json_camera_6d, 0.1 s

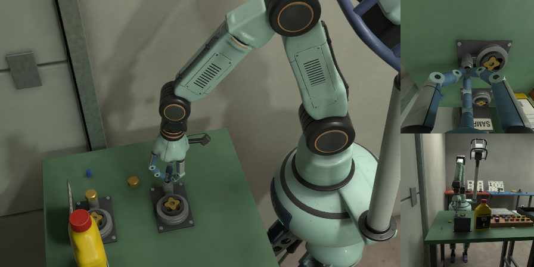R -85 105 1400, -11 71 70, -28 65 -71, 8, tips 0 -11 146, 11 6 146, -11 6 146. Base. Camera 1172, -1 -69 -72
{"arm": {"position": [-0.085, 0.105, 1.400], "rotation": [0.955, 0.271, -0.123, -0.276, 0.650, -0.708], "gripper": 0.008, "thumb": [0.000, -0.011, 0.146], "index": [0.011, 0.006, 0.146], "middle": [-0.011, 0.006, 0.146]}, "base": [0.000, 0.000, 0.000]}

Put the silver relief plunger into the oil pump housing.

{"arm": {"position": [-0.085, 0.107, 1.404], "rotation": [0.957, 0.266, -0.117, -0.268, 0.652, -0.710], "gripper": 0.000, "thumb": [0.000, -0.003, 0.142], "index": [0.001, 0.000, 0.140], "middle": [0.000, 0.001, 0.140]}, "base": [0.000, 0.000, 0.000]}
